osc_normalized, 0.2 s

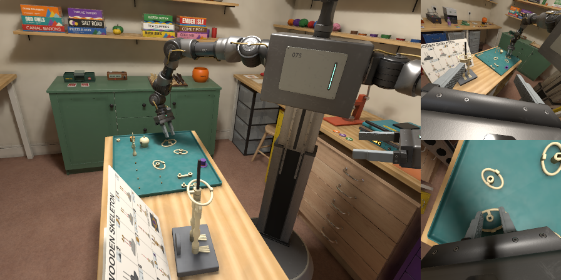R 85 -667 77, 9 46 -88, 98 -19 0, 35. L 526 183 467, -13 -95 -28, -99 13 0, 110. Base. Camera 1179 77 726, -81 -36 -45, -44 89 8

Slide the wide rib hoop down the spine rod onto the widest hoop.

[-0.047, -0.040, -0.086, 0.005, 0.009, 0.036, 0.36, 0.000, 0.000, 0.000, 0.000, 0.000, 0.000, -1.00, 0.000, 0.000, 0.000]
